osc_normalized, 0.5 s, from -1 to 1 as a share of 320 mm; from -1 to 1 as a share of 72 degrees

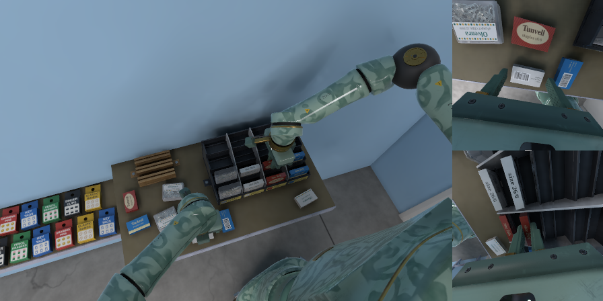R 434 -77 76, 0 0 -100, 97 -25 0, 13. L 372 215 26, 2 -1 -100, -29 -96 1, 80. Base. Camera 183 276 869, 40 -28 -87, -53 -85 3

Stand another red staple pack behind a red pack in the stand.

[-0.002, -0.002, -0.004, 0.000, 0.000, 0.000, 0.81, 0.000, 0.001, -0.025, 0.000, 0.000, 0.000, -0.45, 0.000, 0.000, 0.000]
